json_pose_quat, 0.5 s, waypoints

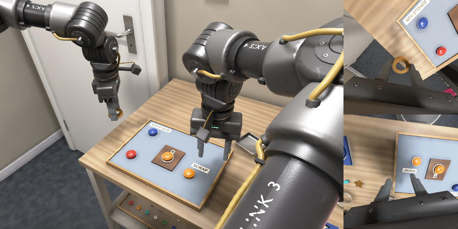R 537 -147 83, 0 0 -100, -33 94 0, 50. L 546 194 81, -1 0 -100, -82 -57 1, 44. Camera 126 -305 546, 65 44 -61, 53 -85 -4
{"right": {"position": [0.537, -0.147, 0.083], "rotation": [0.001, -0.167, 0.986, 0.000], "gripper": 0.050}, "left": {"position": [0.546, 0.194, 0.081], "rotation": [0.002, 0.887, -0.462, -0.002], "gripper": 0.044}}

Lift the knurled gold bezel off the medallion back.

{"right": {"position": [0.535, -0.141, 0.082], "rotation": [0.001, -0.172, 0.985, 0.000]}, "left": {"position": [0.549, 0.211, 0.082], "rotation": [-0.002, 0.887, -0.462, -0.001], "gripper": 0.034}}
